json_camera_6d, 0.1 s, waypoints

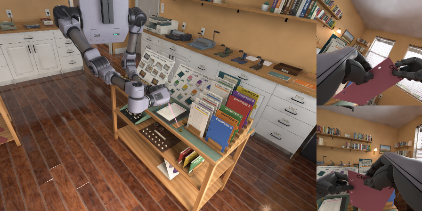R 37 -51 998, 29 11 95, 83 -51 -20, 0, tips 16 40 125, 21 55 126, 5 54 126, -12 43 55, -28 40 51. L 43 -54 1083, 39 63 -68, -86 51 -2, 0, tips 14 -43 124, 21 -53 125, 5 -53 125, -11 -40 59, -27 -38 54. Base. Camera 867, 8 -82 -56
{"right": {"position": [0.037, -0.051, 0.998], "rotation": [-0.465, -0.851, 0.244, 0.835, -0.513, -0.199], "gripper": 0.000, "thumb": [0.016, 0.040, 0.125], "index": [0.021, 0.055, 0.126], "middle": [0.005, 0.054, 0.126], "ring": [-0.012, 0.043, 0.055], "little": [-0.028, 0.040, 0.051]}, "left": {"position": [0.043, -0.054, 1.083], "rotation": [-0.334, -0.590, -0.735, -0.860, 0.510, -0.018], "gripper": 0.000, "thumb": [0.014, -0.043, 0.124], "index": [0.021, -0.053, 0.125], "middle": [0.005, -0.053, 0.125], "ring": [-0.011, -0.040, 0.059], "little": [-0.027, -0.038, 0.054]}, "base": [0.000, 0.000, 0.000]}

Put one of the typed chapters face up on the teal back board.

{"right": {"position": [0.037, -0.051, 0.998], "rotation": [-0.459, -0.854, 0.245, 0.838, -0.508, -0.199], "gripper": 0.007, "thumb": [0.016, 0.035, 0.124], "index": [0.022, 0.061, 0.126], "middle": [0.005, 0.059, 0.126], "ring": [-0.012, 0.042, 0.056], "little": [-0.028, 0.040, 0.052]}, "left": {"position": [0.043, -0.055, 1.084], "rotation": [-0.336, -0.594, -0.731, -0.861, 0.508, -0.017], "gripper": 0.000, "thumb": [0.020, -0.077, 0.104], "index": [0.020, -0.036, 0.117], "middle": [0.005, -0.035, 0.114], "ring": [-0.012, -0.042, 0.057], "little": [-0.027, -0.039, 0.052]}, "base": [0.000, 0.000, 0.000]}
